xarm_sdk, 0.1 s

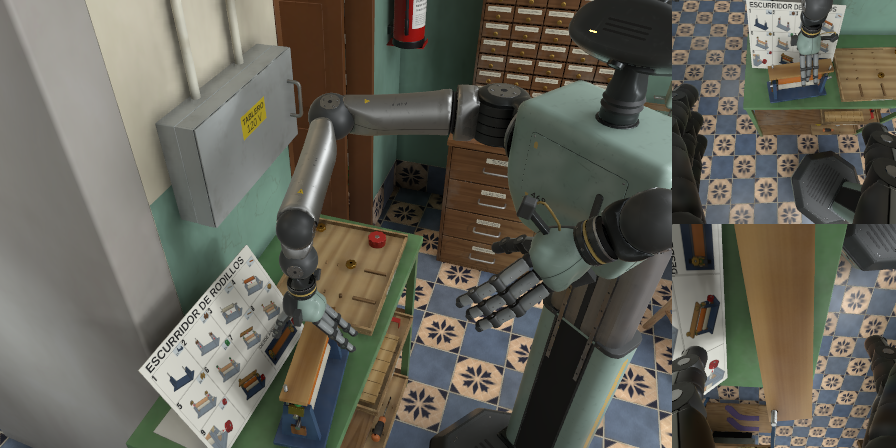R 550 -257 226, -1 1 -100, -72 70 2, 126, tips 0 -75 145, 23 98 133, 0 74 147, -23 102 129. L 415 90 621, 40 -62 -68, -85 -53 -2, 126, tips 0 76 145, 23 -74 147, 0 -74 147, -23 -74 147. Base. Camera 890 467 1195, -39 -67 -63, -85 53 -3
right.set_servo_cartesian([550.3, -256.7, 226.1, 179.1, 0.0, -134.3])
right.set_gripper_position(850)
right.move_thumb(0.0, -74.5, 145.4)
right.move_index(23.0, 98.1, 133.2)
right.move_middle(0.0, 74.0, 146.5)
right.move_ring(-23.0, 102.5, 129.4)
left.set_servo_cartesian([414.9, 89.7, 621.2, -178.3, -47.4, -59.0])
left.set_gripper_position(850)
left.move_thumb(0.0, 75.8, 144.9)
left.move_index(23.0, -74.1, 146.5)
left.move_middle(0.0, -74.1, 146.5)
left.move_ring(-23.0, -74.1, 146.5)
base.move(0.0, 0.0, 0.0)

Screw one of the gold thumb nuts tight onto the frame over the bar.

right.set_servo_cartesian([543.4, -260.3, 227.2, 180.9, 2.0, -133.0])
right.set_gripper_position(820)
right.move_thumb(0.0, -67.7, 144.9)
right.move_index(23.0, 102.5, 128.7)
right.move_middle(0.0, 68.9, 146.5)
right.move_ring(-23.0, 102.4, 129.6)
left.set_servo_cartesian([415.0, 90.0, 621.1, -178.3, -47.4, -59.1])
base.move(0.0, -0.1, 0.0)
